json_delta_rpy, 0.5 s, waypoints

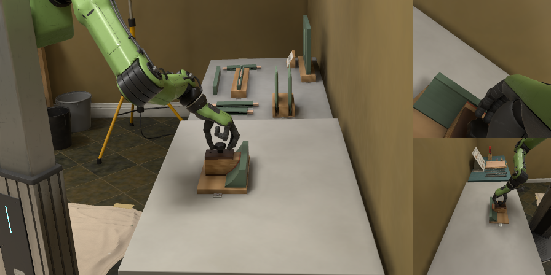R 290 -436 104, 0 -2 -100, 43 -90 2, 37, tips 14 20 125, 24 72 126, 6 71 125, -11 44 55. Base. Camera -1076 -1287 771, 78 51 -37, 53 -84 -5

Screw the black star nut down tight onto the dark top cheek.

{"arm": {"position": {"x": 1.2, "y": 2.0, "z": -1.3}, "rotation": {"roll": 1.6, "pitch": 0.7, "yaw": 63.3}, "grip": 0.37, "thumb": {"thumb_x": -0.1, "thumb_y": 0.6, "thumb_z": -0.9}, "index": {"index_x": 0.0, "index_y": 0.1, "index_z": 0.0}, "middle": {"middle_x": 0.0, "middle_y": 1.0, "middle_z": 0.0}, "ring": {"ring_x": 0.0, "ring_y": -2.0, "ring_z": 6.0}}}
